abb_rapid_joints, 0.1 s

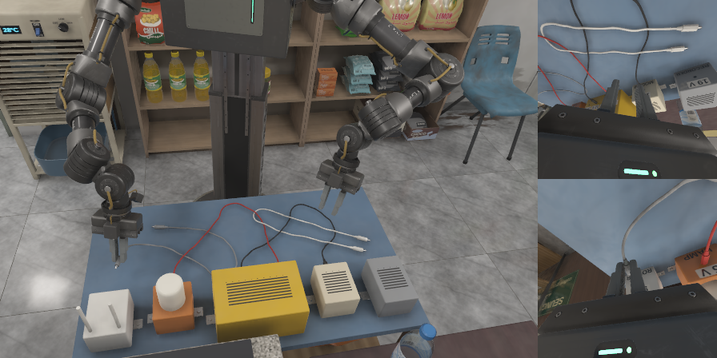R joints 45 16 -50 64 -55 -54 92, 640 -174 67, 36 1 -93, -3 100 0, 10. L joints 36 62 -58 117 -59 -34 98, 442 347 140, 34 -16 -93, 43 90 0, 28. Torso joints 856. Base. Camera 1202 229 937, -73 -5 -69, -12 99 6
T_ROB_R: MoveAbsJ [44.9,16.3,-49.5,63.7,-54.6,-54.4,92.3], vmax, fine, tool0;
T_ROB_R: g_MoveTo 10.5;
T_ROB_L: MoveAbsJ [36.3,62.3,-58.3,117.0,-59.0,-33.6,98.1], vmax, fine, tool0;
T_ROB_L: g_MoveTo 28.5;
Set_torso [856.4];
Set_base [0.0,0.0,0.0];

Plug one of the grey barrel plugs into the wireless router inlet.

T_ROB_R: MoveAbsJ [50.6,14.6,-54.4,49.7,-49.3,-39.7,73.6], vmax, fine, tool0;
T_ROB_R: g_MoveTo 0.3;
T_ROB_L: MoveAbsJ [36.3,62.4,-58.2,116.9,-58.9,-33.5,98.0], vmax, fine, tool0;
Set_base [0.2,0.0,0.0];
